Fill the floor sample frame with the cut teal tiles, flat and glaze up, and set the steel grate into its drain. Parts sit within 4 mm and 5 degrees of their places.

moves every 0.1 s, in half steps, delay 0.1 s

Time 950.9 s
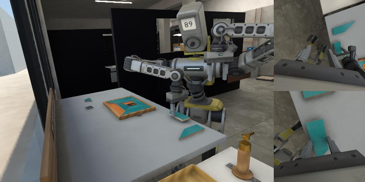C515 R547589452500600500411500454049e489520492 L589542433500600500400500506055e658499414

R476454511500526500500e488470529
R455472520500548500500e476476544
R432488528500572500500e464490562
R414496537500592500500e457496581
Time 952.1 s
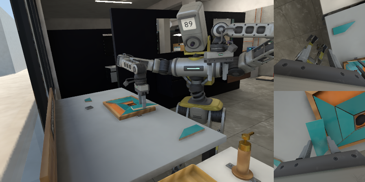C515 R498581473500600500480500598049e473518538 L589542433500600500400500506055e658499414

R403500542501608502500
R402498540500608500500e507514558
R405500541500602500500
R414504537500594500500
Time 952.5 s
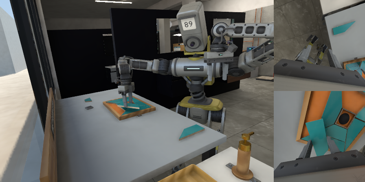C515 R477581482501600500557500582049e474522553 L589542433500600500400500506055e658499414

R435512528501572502500
R456518517501548502500
R478522507501524502500
R494520502500508500500
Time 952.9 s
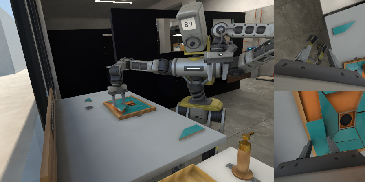C515 R464584488500600500589500546049e475526559 L589542433500600500400500506055e658499414

R500514500
R500508500
hold
hold
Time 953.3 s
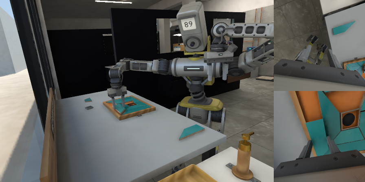C515 R464587488500600500589500545049e475526559 L589542433500600500400500506055e658499414

hold
R500500500
R498504501
R498506501
R500506500
R500508500
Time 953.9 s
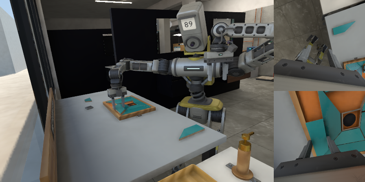C515 R463588488500600500589500545049e475527559 L589542433500600500400500506055e658499414

R500508500
R500506500
hold
hold
